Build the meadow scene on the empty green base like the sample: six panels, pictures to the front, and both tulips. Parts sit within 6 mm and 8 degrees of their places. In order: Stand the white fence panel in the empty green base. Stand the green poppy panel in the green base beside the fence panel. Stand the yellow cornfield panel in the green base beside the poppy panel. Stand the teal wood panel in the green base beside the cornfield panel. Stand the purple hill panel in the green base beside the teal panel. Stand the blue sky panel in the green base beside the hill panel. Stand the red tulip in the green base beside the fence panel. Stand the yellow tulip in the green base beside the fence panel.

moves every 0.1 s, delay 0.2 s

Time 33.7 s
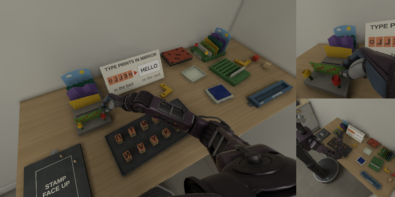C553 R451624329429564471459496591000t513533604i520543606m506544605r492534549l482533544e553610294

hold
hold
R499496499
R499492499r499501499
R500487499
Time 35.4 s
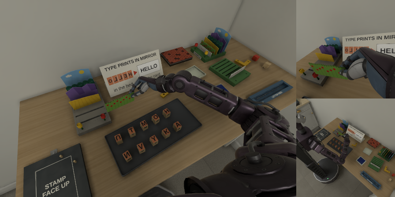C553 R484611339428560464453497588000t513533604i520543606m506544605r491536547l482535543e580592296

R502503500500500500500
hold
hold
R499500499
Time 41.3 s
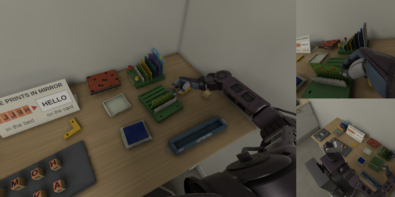C553 R526622351427555460451498587000t513533604i520543606m506544605r491536547l482535543e589590286

R500504501503500495500
R499503500505500492500
R497500498506500491500
R497500497505500492500
R497501498504500494500
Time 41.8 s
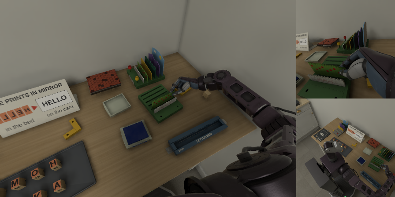C553 R526623351430561462450498587000t513533604i520543606m506544605r491536547l482535543e590589286

R498502498
R499502499t502510497i498494498m499495498
Rt501503499i499498499m500498499
Rt500499500i500501500m500501500
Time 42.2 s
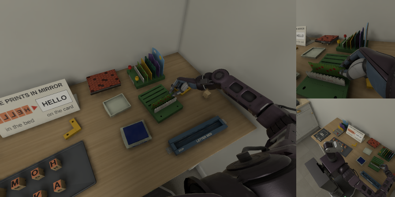C553 R525624351436568465450497587000t513533604i520543606m506544605r491536547l482535543e591586286

Rt500497500i500503500m500503500
Rt500495500i500505500m500505500
R499500499t500494500i500508500m500507500r500500503l500499501
Rt500497500i500506500r500499503l500499504
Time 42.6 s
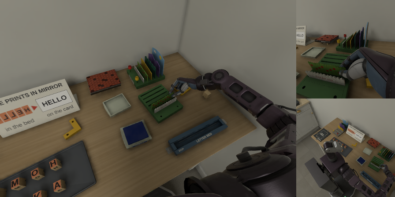C553 R525624351436568465450497587001t513531605i520544606m506545606r491536547l482535543e591587286

Rm499503500r500500504
Rt500501500r500499504l501499505
Rr500500503
Rl501500503
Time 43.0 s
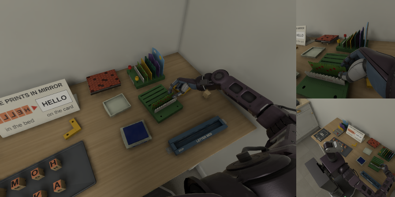C553 R525625351436568465450497587013t513526605i520552606m506552606r491535550l482534545e591587286

Rr500500502
Rl500500501
hold
R502496501r500499501
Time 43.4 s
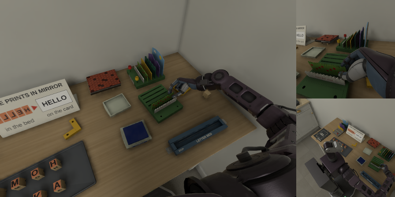C553 R525625350436568465450497587013t513527605i520552606m505552606r491535555l482533550e591587286

R508490505
R506485506
R495484503
R477485499500501499500
R462487496e496496509
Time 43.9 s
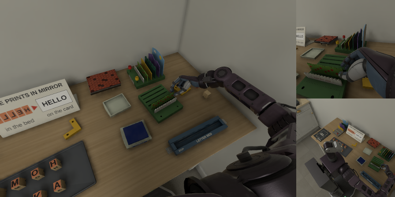C553 R527622352436568465450497587013t513527605i520552606m505552606r491534555l482533550e592585286

R451487494501501499500
R446488492502502499500
R443489492502502498500
R443490491502503498500
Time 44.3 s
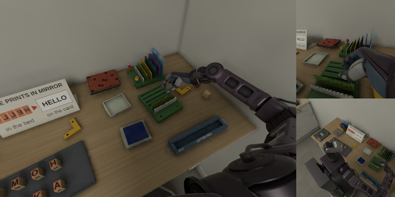C553 R515616351436569466451497587013t513527605i520552606m505552606r491534555l482533550e590584290

R442491491501503498500
R443492490501503498500
R442493490502503498500
R443494491502503498500
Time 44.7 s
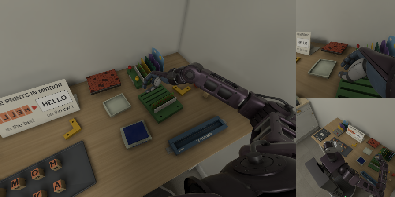C553 R496613348437571470453497588013t513527605i520552606m505552606r491534555l482533550e582587297

R444495491502502498500
R444495491501502498500
R448497491501502498500
R454498492
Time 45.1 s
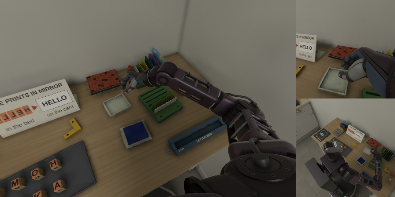C553 R471610345438574473456496590013t513527605i520552606m505552606r491534555l482533550e566594304

R464501493
R474503495
R485504496
R493502498
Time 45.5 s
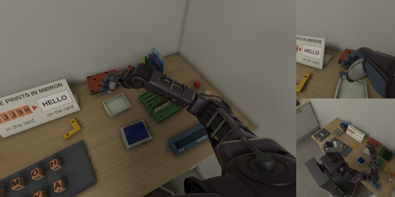C553 R453610342439575475458496591013t513527605i520552606m505552606r491534555l482533550e550599307

hold
hold
hold
B500502500
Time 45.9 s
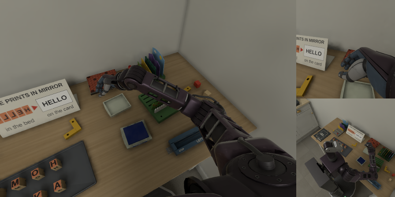C553 R449611341439575475458496591013t513527605i520552606m505552606r491534555l482533550e546600307

B499508500
B498517500
B497526500
B496535499
R498500498 B495543499
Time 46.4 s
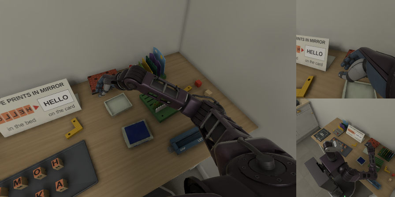C553 R449611341439575475458496591013t513527605i520552606m505552606r491534555l482533550e544600306

B494550499
B494556499
B494561499
B493566499
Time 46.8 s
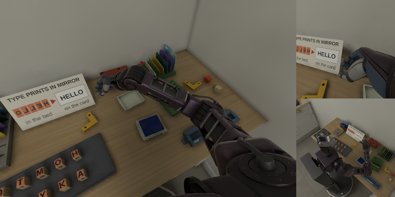C553 R449611341439575475458496591013t513527605i520552606m505552606r491534555l482533550e543600305

B492569499
B492570499
B492570499
B492569499
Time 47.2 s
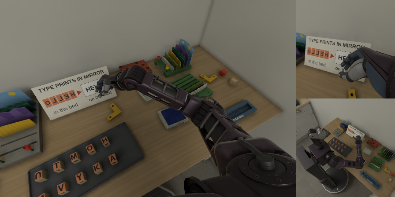C553 R449611341439575475458496591013t513527605i520552606m505552606r491534555l482533550e546600307

B493569499
B493564499
B494560499
B494555499
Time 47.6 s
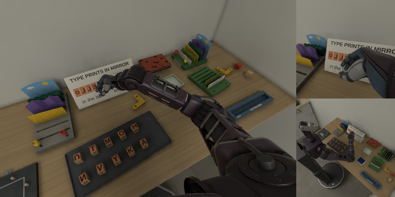C553 R449611341439575475458496591013t513527605i520552606m505552606r491534555l482533550e546600307

B495548500
B495540500
B496533500
B497524499
